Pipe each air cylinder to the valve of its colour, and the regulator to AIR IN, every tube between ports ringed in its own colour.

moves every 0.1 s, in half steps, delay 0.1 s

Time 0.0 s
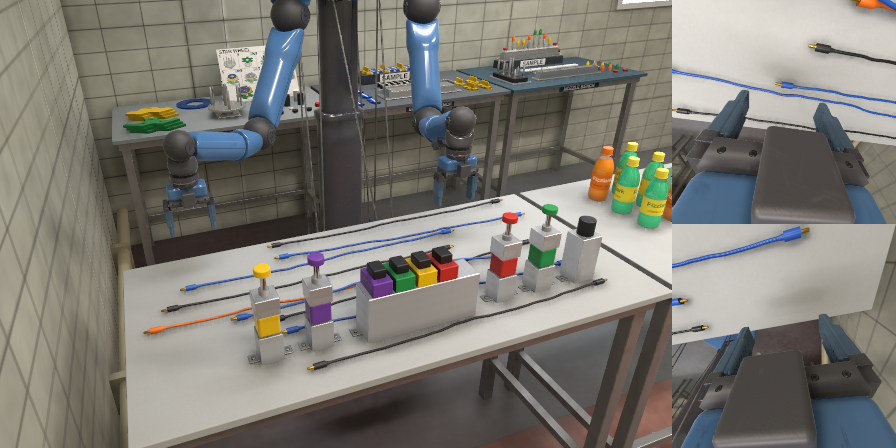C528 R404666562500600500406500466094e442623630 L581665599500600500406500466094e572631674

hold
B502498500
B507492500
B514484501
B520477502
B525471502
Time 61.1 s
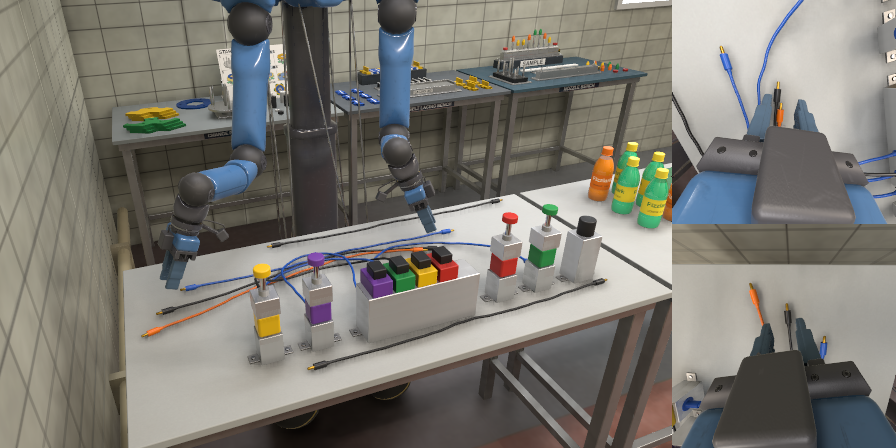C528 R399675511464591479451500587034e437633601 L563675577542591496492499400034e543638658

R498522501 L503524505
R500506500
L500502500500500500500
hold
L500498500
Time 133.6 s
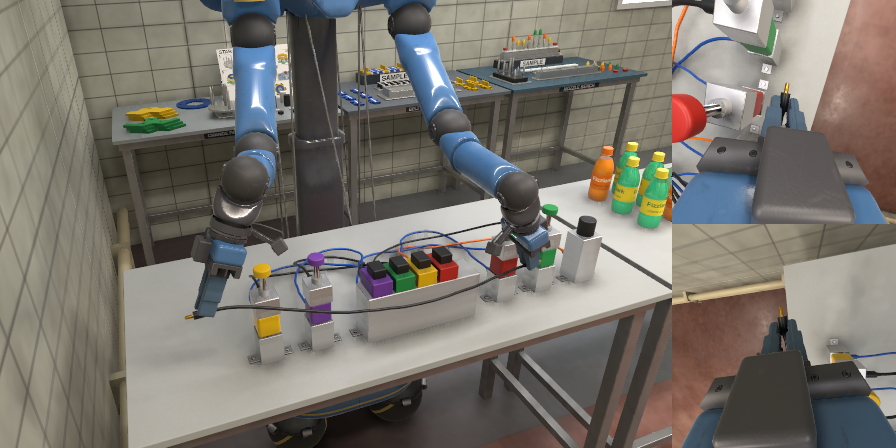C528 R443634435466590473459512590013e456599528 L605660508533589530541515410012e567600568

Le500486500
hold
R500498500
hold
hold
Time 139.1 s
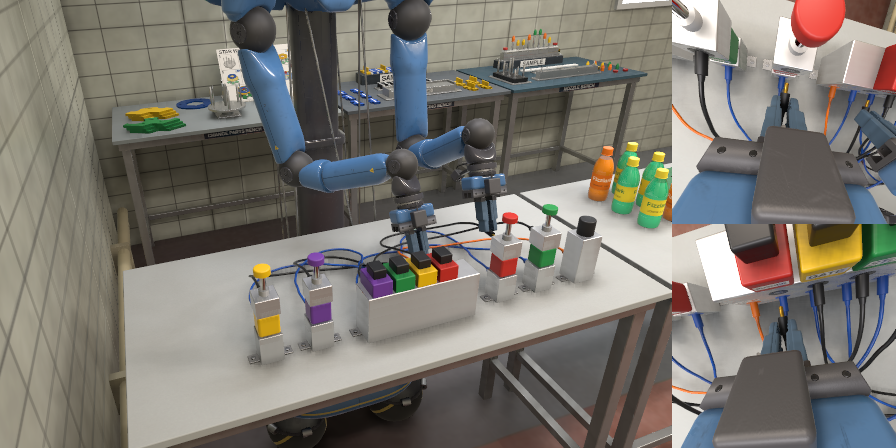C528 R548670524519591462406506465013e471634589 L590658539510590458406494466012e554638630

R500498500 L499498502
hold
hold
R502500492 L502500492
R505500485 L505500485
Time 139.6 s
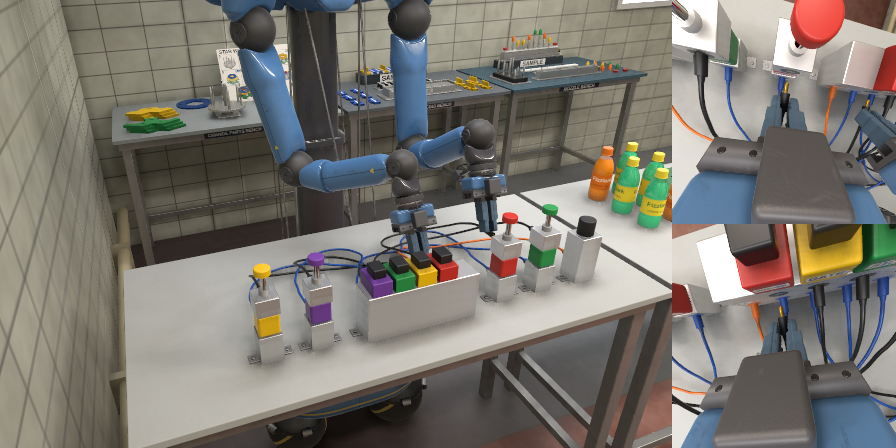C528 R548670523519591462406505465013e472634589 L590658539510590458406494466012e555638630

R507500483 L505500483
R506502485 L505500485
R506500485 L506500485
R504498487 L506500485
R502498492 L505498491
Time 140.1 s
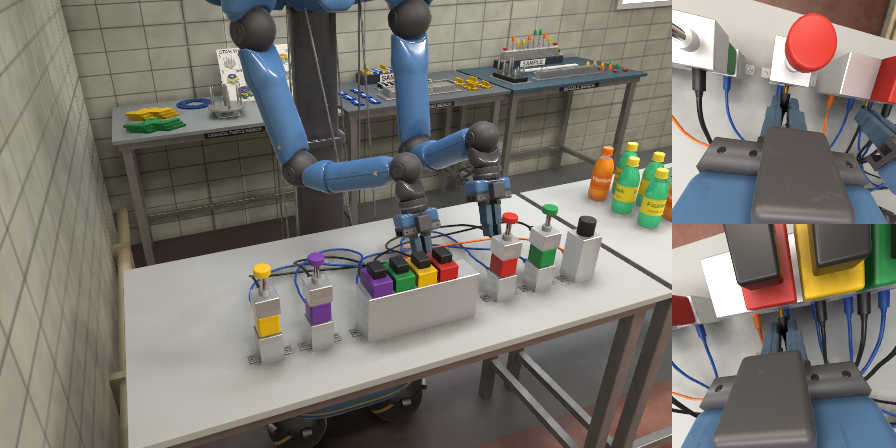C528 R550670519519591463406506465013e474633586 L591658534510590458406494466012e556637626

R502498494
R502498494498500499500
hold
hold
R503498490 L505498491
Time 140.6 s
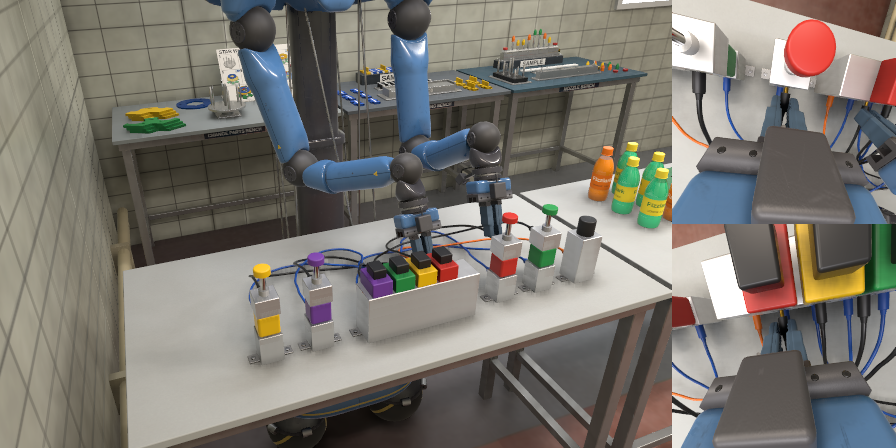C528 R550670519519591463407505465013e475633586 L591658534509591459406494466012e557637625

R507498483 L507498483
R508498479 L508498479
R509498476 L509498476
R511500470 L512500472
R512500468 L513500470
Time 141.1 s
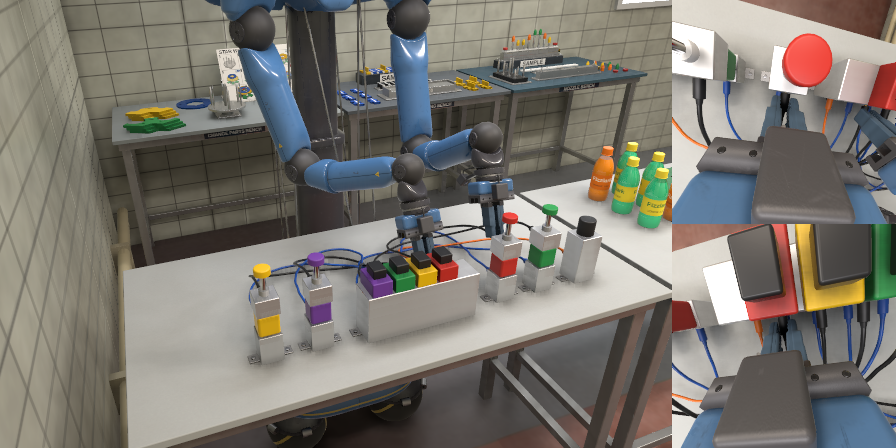C528 R551670517519591464407505465013e477632583 L592658532509591460406494466012e558636622

hold
L512498472
hold
hold
R506498487 L508498486
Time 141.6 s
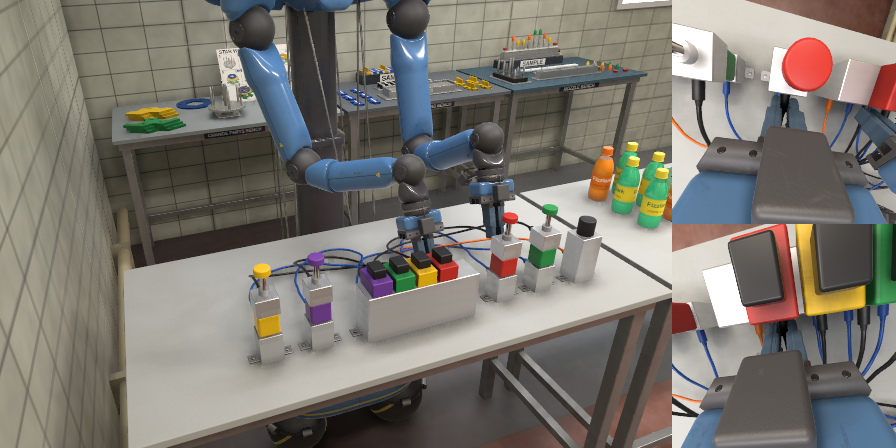C528 R551670517519592464407505465013e477631583 L592658532508592461406494466012e558636621

R503498497 L503498497
R499498502 L501498502
R498498506 L499498504
L499498504
hold
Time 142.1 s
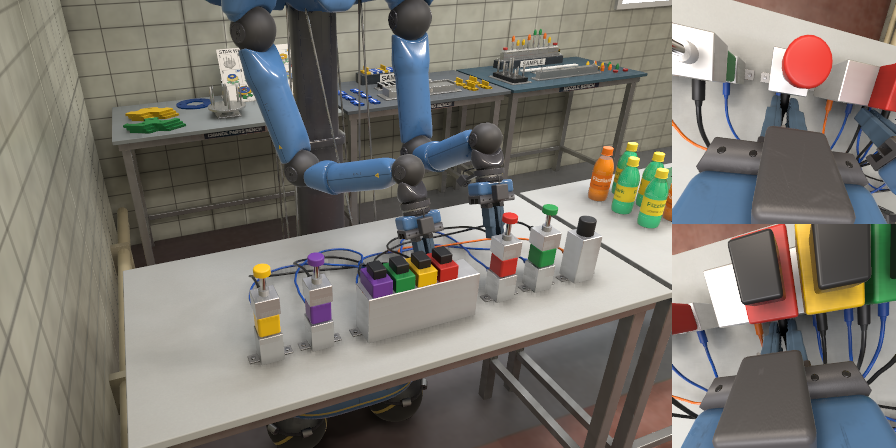C528 R551670517519590462407505465013e475632585 L592658532510590458406494466012e557637624

hold
R497498503500500500521 L499498504500500500522
L499498504
hold
R498498506
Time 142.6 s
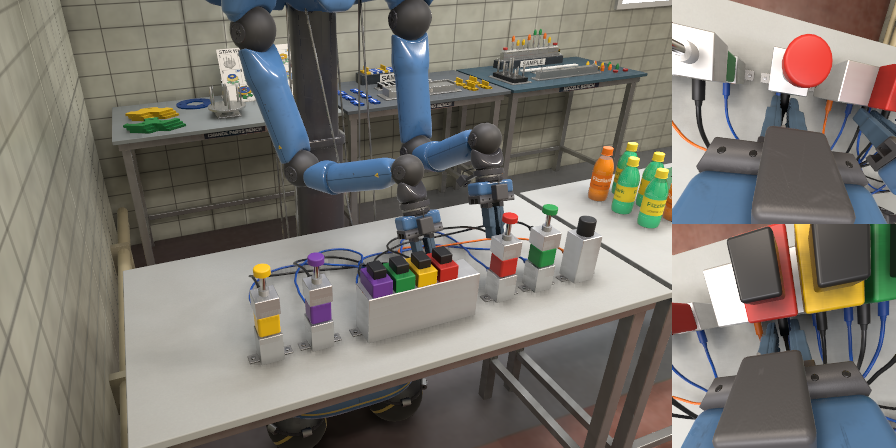C528 R550670517520590462407505465033e475633585 L592658532510590458406494466022e557637624

hold
R500500500
R499492504 L499492504
R494478513 L496478513
R480462525499500502523 L493464531501500498524
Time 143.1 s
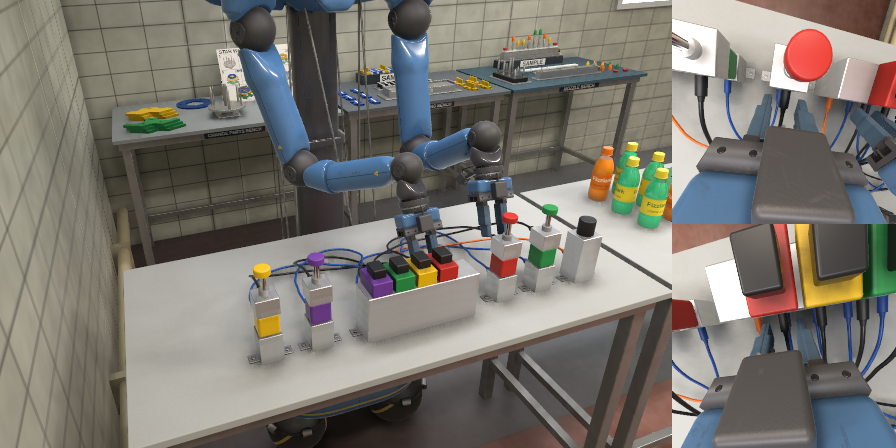C528 R550668519520590462407505465034e474633586 L592656534510590458406494465034e557637625

R461448539 L493452552503500497500
R441448545499500504536 L497454566503500497536
R424456544498500506500 L501464573501500496500
R419464543 L505474576501500496500
R419468543499500504500 L505478576
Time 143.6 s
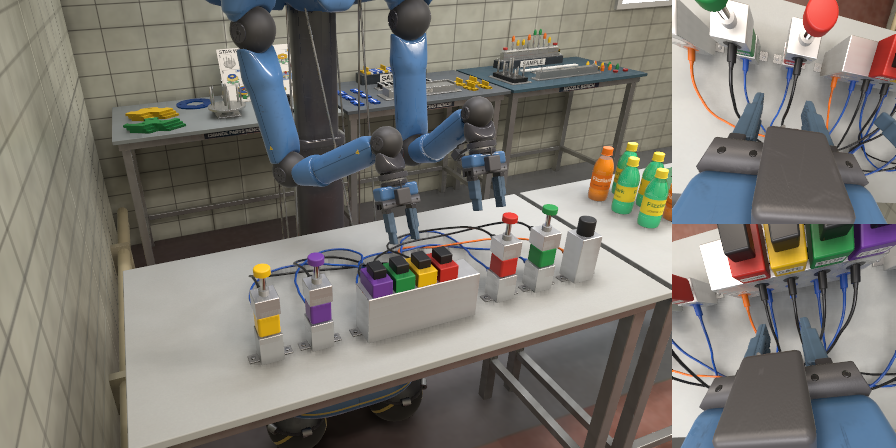C528 R533655530517590461406502465059e464637594 L592645552513590459406498465070e554638633

R433476543 L501484567503500497500
R459488540499500504500 L494492550
R481496528 L492498533
R495500511
R499500502
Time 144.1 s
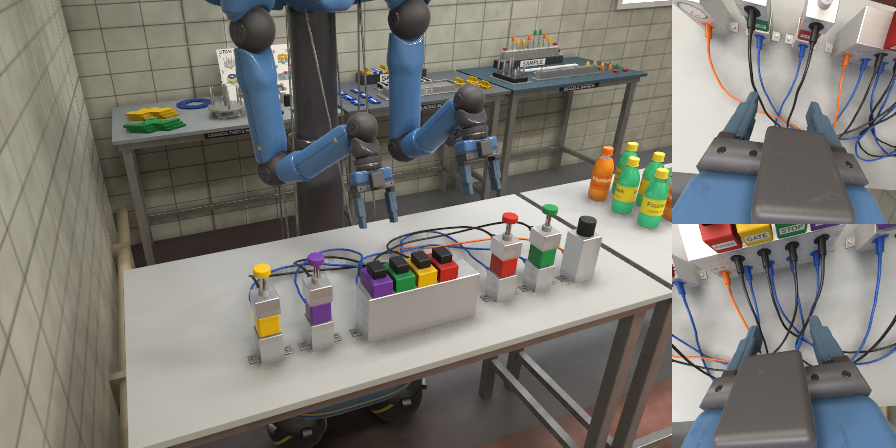C528 R523652539515590460407500465070e456638599 L591643564514591460406500465070e550639641

L501500498
hold
hold
hold
hold
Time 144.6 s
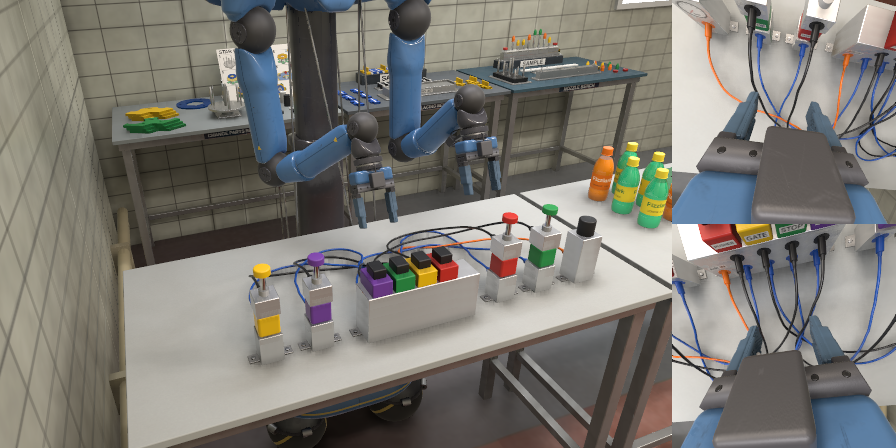C528 R523652539515591460406500465070e456638599 L591643564514591460406500465070e550639641

hold
hold
hold
hold
hold
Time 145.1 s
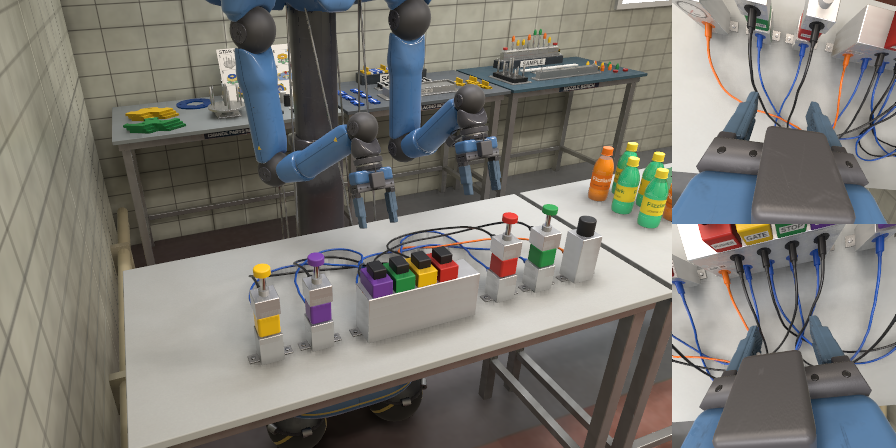C528 R523652539515591460406500465070e456638599 L591643564514591460406500465070e550639641

hold
hold
hold
hold
hold
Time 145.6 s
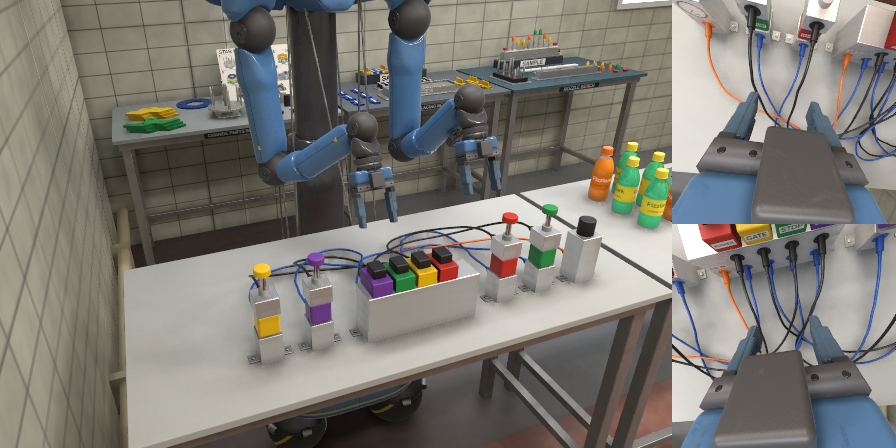C528 R523652539515591460406500465070e456638599 L591643564514591460406500465070e550639641

done
